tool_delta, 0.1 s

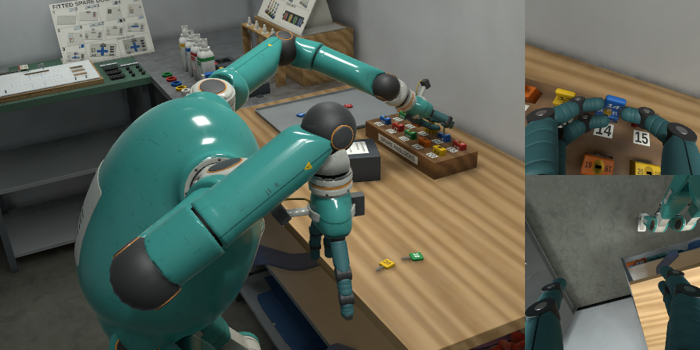R 60 565 781, 0 100 0, -15 0 99, 126, tips 0 -75 146, 12 74 147, -12 74 147. L 451 726 1681, 73 63 26, 49 -22 -84, 16, tips 0 18 130, 12 -18 131, -12 -11 130. Base. Camera 818, -3 45 89, 100 8 0

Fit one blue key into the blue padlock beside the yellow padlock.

R500500500 L496499503499501499484t500498499i500504499m500500501 B500500500
